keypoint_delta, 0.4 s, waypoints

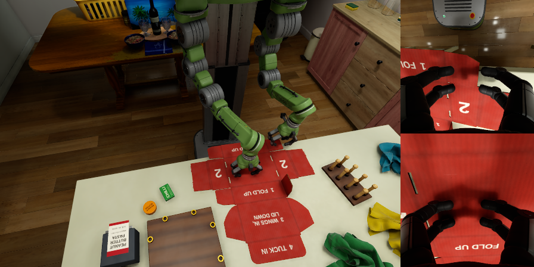R 191 928 479, 2 100 -2, 99 -2 13, 44, tips 19 -30 130, 18 30 130, -18 30 131, -18 -31 130. L 381 907 634, -17 98 -2, 98 18 13, 43, tips 18 30 131, 18 -30 130, -18 -30 130, -18 30 130. Base. Camera 929, -2 79 61, 100 3 0

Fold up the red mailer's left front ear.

R497520502498501503507499505t500499503i500502503m500500500r500495506 L499520498504500502496499501t500501500i500500500m500500500r500500500 B500500500
